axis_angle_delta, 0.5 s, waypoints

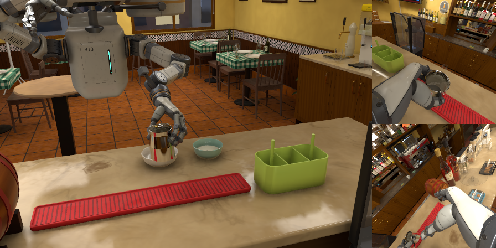R 457 -122 500, 72 50 -48, 47 -86 -19, 96, tips 15 -12 123, 21 106 124, 4 106 125, -13 107 122, -28 104 102. L 703 148 174, 55 -48 -68, -69 -73 -4, 59, tips 17 -11 125, 21 -84 125, 4 -86 126, -13 -83 121, -27 -77 110. Camera 1588 -3 559, -90 23 -36, 26 97 -3

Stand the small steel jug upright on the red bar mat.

right position: 0.0 0.0 0.0; rotation: 0.38 -0.39 0.84 0.1
left position: 4.4 -7.6 -2.3; rotation: -0.15 -0.07 0.99 2.8; gripper: 4.5; thumb: 0.1 -4.4 -1.3; index: -0.1 2.6 -0.4; middle: 0.1 1.6 -0.3; ring: 0.1 0.4 -0.1; little: 0.0 0.0 0.0
